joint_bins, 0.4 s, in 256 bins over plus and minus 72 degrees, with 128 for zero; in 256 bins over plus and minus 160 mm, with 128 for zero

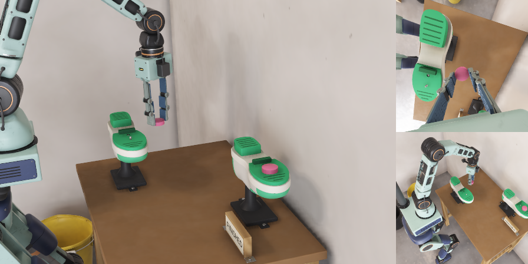R joints 8 16 15 114 -5 51 -111, 451 33 210, 0 0 -100, 86 51 0, 38. Torso joints 336. Camera 81 -1742 876, 25 89 -37, 96 -28 -5

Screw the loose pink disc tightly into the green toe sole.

145 106 129 146 135 131 66 52 128
